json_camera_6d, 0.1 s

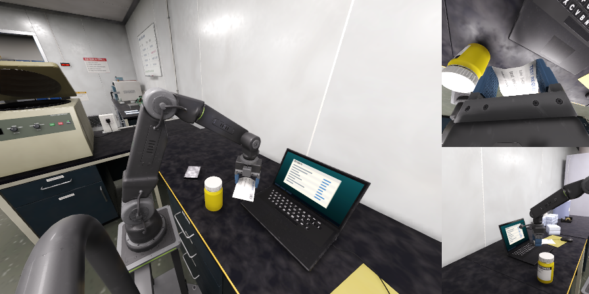R 110 144 622, 0 89 45, 95 14 -27, 71. Camera 567, 0 -90 -44
{"arm": {"position": [0.110, 0.144, 0.622], "rotation": [0.300, -0.426, 0.853, 0.954, 0.137, -0.267], "gripper": 0.071}}

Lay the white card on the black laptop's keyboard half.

{"arm": {"position": [0.133, 0.158, 0.617], "rotation": [0.139, -0.443, 0.886, 0.990, 0.065, -0.123], "gripper": 0.070}}
